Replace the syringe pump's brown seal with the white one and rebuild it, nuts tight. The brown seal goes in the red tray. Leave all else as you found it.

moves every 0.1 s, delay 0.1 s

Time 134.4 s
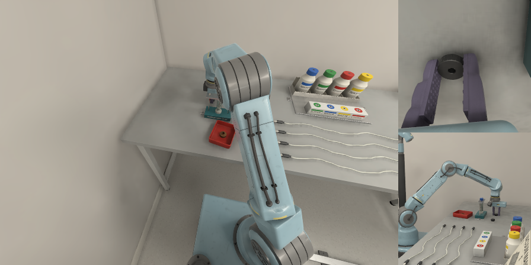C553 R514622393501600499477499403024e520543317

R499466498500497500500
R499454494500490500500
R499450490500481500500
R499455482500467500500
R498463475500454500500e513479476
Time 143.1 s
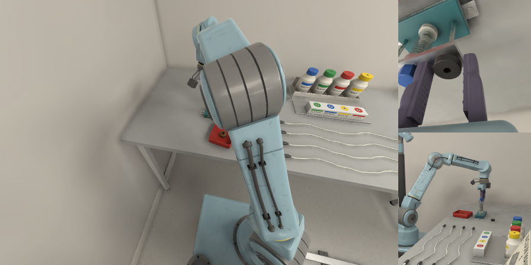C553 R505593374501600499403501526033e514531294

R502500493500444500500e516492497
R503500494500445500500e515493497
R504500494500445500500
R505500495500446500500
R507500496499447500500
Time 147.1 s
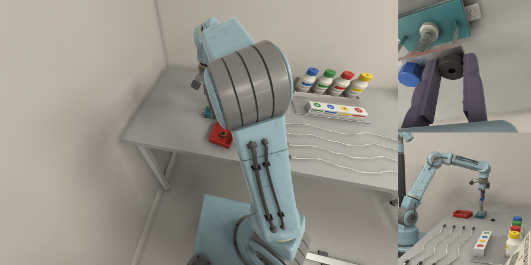C553 R506594373500600499407501537024e513531293

R505500505500555500500e481511503
R506500504500556499500e480512503
R506500503500556499500e480512502
R507500501500555500500e480513502
R507500500500555500500
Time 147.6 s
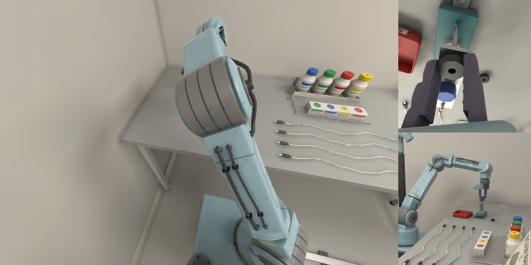C553 R508594375500600499485501599024e503536295

R507500498500555499500
R506500497500555499500
R505500496500555500500
R504500495500555500500e474524504
R503500494500555499500
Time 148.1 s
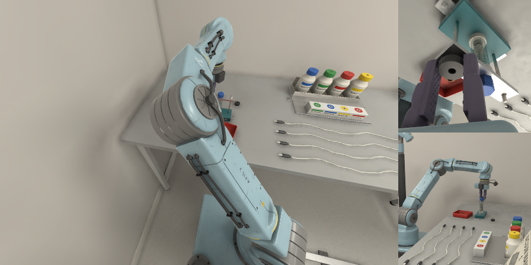C553 R511593374500600500578500563024e492545296

R502500494500555499500
R501500494500549500500
R500500495500539500500
R499500497500525500500
R500500498500511500500
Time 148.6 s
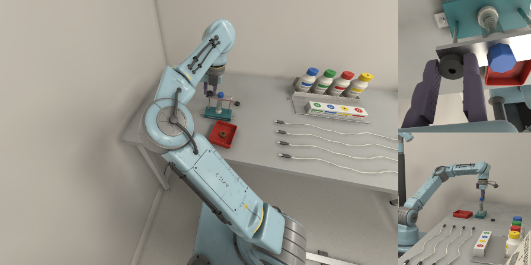C553 R511594372500600500597500475024e480558299

R500500499
hold
hold
R500500499500499500510
R500500499500499500506
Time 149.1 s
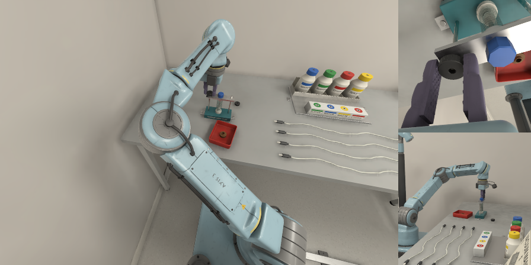C553 R511594371500600500594500465025e479560299

hold
hold
R500500501500498500503
R502500501500494500500
R503500501500484500500
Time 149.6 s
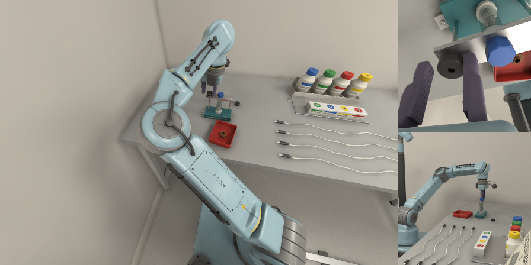C553 R512594371500600500595500468033e479560299

R503500503500471500500
R501500505500460500500
R499500507500451500500
R497500507500446500500
R496500507500443500500
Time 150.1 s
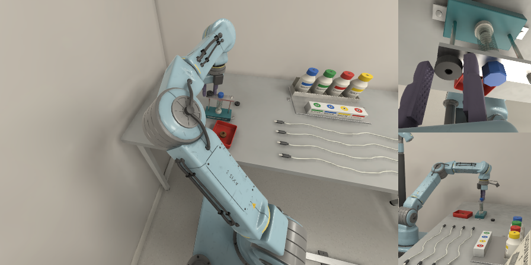C553 R512594373500600500597500525033e486551297

R495500506500443500500e523481499
R494499505500443500500e522483499
R493499503500443500500e522484499
R493499501500443500500e521485498
R492500500500443500500
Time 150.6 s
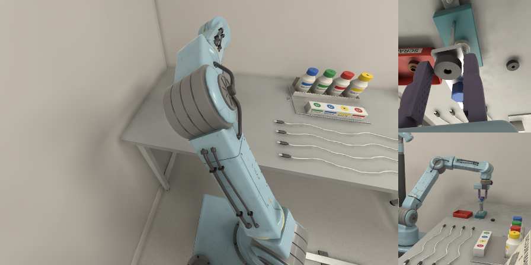C553 R509594376500600499512500599033e499540296

R492500498500443500500
R493500497500444500500
R494500495499443500500
R495500494499443500500
R496500493500443500500e515491495
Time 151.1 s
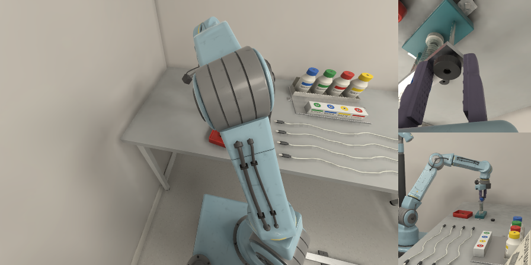C553 R505594375501600499418501557033e510533295

R498500492500444500500e514492495
R500500492500444500500e516492495
R502500493500444500500e516492496
R503500493500445500500e516492497
R504500494500446500500e515493497
